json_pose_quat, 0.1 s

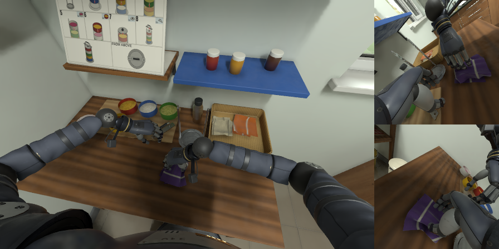R 364 94 60, -1 -1 -100, 4 100 -1, 42, tips 15 18 125, 21 75 126, 4 75 125, -12 76 122, -28 78 109. L 458 218 113, 6 -17 -98, -29 94 -18, 40, tips 15 -20 125, 21 -75 125, 4 -75 125, -13 -75 122, -28 -77 109. Base. Head 8 52. Camera 124 10 698, 61 9 -79, 14 -99 0
{"right": {"position": [0.364, 0.094, 0.060], "rotation": [0.002, -0.018, -1.000, 0.005], "gripper": 0.042, "thumb": [0.015, 0.018, 0.125], "index": [0.021, 0.075, 0.126], "middle": [0.004, 0.075, 0.125], "ring": [-0.012, 0.076, 0.122], "little": [-0.028, 0.078, 0.109]}, "left": {"position": [0.458, 0.218, 0.113], "rotation": [0.015, -0.149, 0.985, -0.088], "gripper": 0.040, "thumb": [0.015, -0.020, 0.125], "index": [0.021, -0.075, 0.125], "middle": [0.004, -0.075, 0.125], "ring": [-0.013, -0.075, 0.122], "little": [-0.028, -0.077, 0.109]}, "base": [0.000, 0.000, 0.000], "head": [0.140, 0.908]}

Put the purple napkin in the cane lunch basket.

{"right": {"position": [0.364, 0.094, 0.057], "rotation": [0.002, -0.018, -1.000, 0.004]}, "head": [0.142, 0.908]}
